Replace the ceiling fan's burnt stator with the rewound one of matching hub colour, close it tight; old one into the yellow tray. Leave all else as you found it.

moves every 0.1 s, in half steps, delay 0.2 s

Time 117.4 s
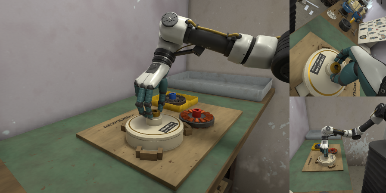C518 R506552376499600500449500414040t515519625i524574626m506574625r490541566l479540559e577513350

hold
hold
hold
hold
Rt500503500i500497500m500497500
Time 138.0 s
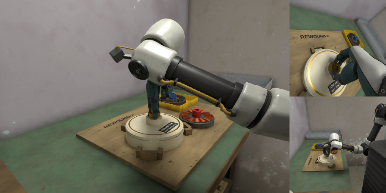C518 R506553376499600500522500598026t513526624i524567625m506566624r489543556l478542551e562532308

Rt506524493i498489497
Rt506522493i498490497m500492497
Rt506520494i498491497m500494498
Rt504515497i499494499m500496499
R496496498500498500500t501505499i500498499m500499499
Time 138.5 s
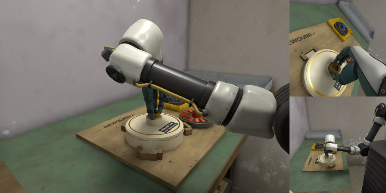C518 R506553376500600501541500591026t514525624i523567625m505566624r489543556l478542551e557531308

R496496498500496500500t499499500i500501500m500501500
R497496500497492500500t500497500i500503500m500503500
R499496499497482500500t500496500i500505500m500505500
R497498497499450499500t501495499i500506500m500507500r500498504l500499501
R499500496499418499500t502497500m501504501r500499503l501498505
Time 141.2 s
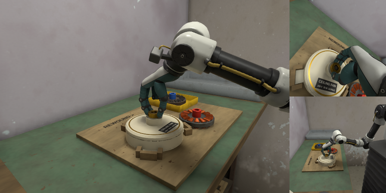C518 R506553376500600500430500572026t515526624i523567625m506567625r490540562l479540556e589530322

R499498499500508500500
R500498500500520500500i499487496r500501497l500501498
R500498500500530500500
R499498499501534499500
R499498499501534499500t502527491r500501498l500501498
R499498499500532500500
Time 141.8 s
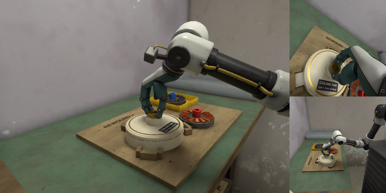C518 R506553376500600500442500581026t515526624i524567625m506567625r490541558l478541553e584532317

R499498499500532500500t503531489i498486496m500484494r500501498
R500498500500534500500t505534486i497484495m500482492r500501499
R500498500500534500500t506538484i497482494m500480491
R501498499500534500500t507538484
R501498499500534497500t508538484
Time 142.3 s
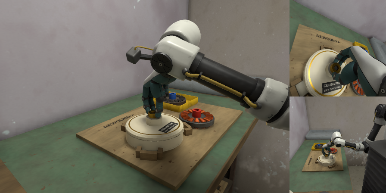C518 R506553376499600500468500595025t512526624i525566625m506567625r490542556l478542551e575534311

R501498499500532497500t510538484
R501498499500532500500
R501498499500534500500t513538483
R501498499500534500500
R501498499500534500500
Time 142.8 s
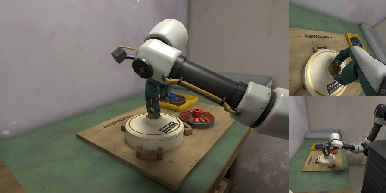C518 R505553376500600500497500600025t509526624i525565625m508567625r490543556l478542551e567533308

R501498499500534500500t515538483i496484494
R500498497500534500500
R502496496500526500500
R501498499500514500500t517538483i496483494
hold
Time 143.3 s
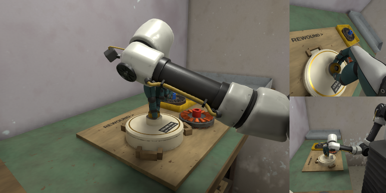C518 R505553376500600500526500597024t509527623i525565625m508567625r490543556l478542551e560532307

R500496497t518539483
hold
Rt515530489i496486496m498484494
Rt505511498i499495499m499494498
Rt500499500i500501500m500501500
Rt500497500i500503500m501503500
Rt500495500i500505500m501505500
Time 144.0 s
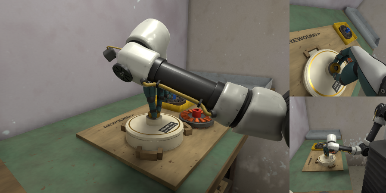C518 R506553376500600500529500596026t509526624i525566625m507567625r490543556l478542551e560532307

Rt504490500i499511500m500510500r500500503l500499504
Rt505492501i499508500m499508500r500499504l500499503
Rt505496501i499504500m499504500r500498507l501498506
Ri499500500l500499503
Rt502501500r500501503l500500503
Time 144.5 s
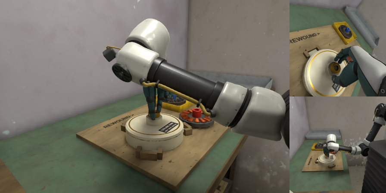C518 R506553376500600500529500596046t512516624i525577625m507577625r490542559l478541554e560532307

Rt501501500r500500502l500500502
Rr500500502
hold
R501496499l501500501
Rr500499501
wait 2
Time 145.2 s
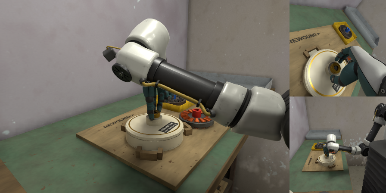C518 R506553376500600500530500596044t515517624i524576625m507577625r490541565l479539559e560532308

hold
hold
R500496497
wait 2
R500478497500496500500t500494500i500506500m500506500
R500458497500492500500t500487500i500513500m500513500
R504436502500488500500
R512430508500486500500
R529436523500484500500
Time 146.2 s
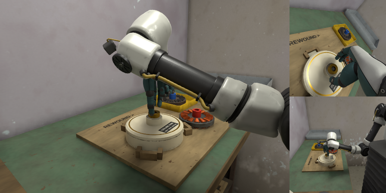C518 R506545376500600500525500597065t514507625i524587625m507587626r490540566l479540559e559531309

R541450536500484500500
R554464548500484500500
R557476551500486500500
R548480540501490499500
R531484526501494499500
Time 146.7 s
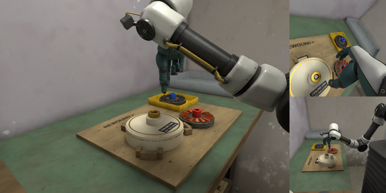C518 R517534387499600500511500599070t515504624i524589625m507590625r490540566l479540559e573528327

R515490511
hold
hold
hold
hold
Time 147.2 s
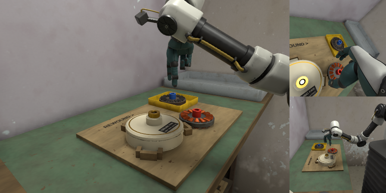C518 R521532390500600500508500600070t515504624i524589625m507590625r490540566l479540559e580526333

R500498500
hold
R499498499
hold
hold
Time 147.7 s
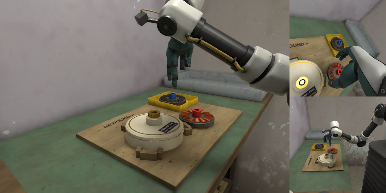C518 R521533391500600500508500600070t515504624i524589625m507590625r490540566l479540559e580526333

hold
hold
hold
hold
hold
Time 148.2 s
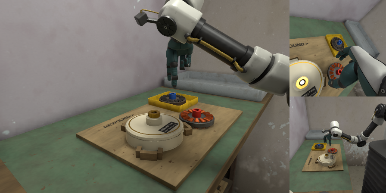C518 R521533391500600500508500600070t515504624i524589625m507590625r490540566l479540559e580526333

hold
hold
hold
hold
hold
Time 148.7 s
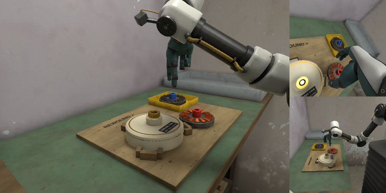C518 R521533391500600500508500600070t515504624i524589625m507590625r490540566l479540559e580526333

done
